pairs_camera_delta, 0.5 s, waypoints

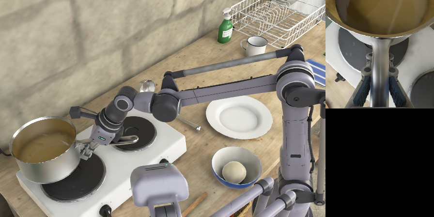R -215 124 992, -53 62 57, 4 -66 75, 1. Camera 905, 0 -75 -66

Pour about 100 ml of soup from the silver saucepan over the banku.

position x=+3 y=-10 z=-8 rotation rx=+0.4 ry=-2.3 rz=+2.6 grip=-1
